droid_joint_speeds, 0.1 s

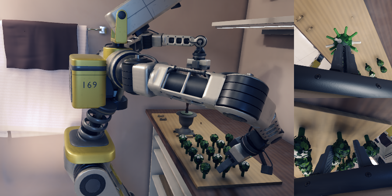R joints 95 66 -123 100 -53 61 82, 364 -254 835, -21 54 -82, -93 -36 0, 42. L joints 112 40 -107 79 -73 91 71, 519 245 1027, 0 0 -100, 58 -81 0, 4. Torso joints 389. Base. Camera -163 -886 1255, 33 91 -25, 94 -33 6

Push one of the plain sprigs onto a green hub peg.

[-0.01, -0.01, 0.00, -0.02, 0.01, 0.00, -0.01, 0.62, 0.40, -0.01, 0.13, 0.14, 0.25, 0.39, 0.84, 1.00, 0.000, 0.000, 0.000, 0.00]
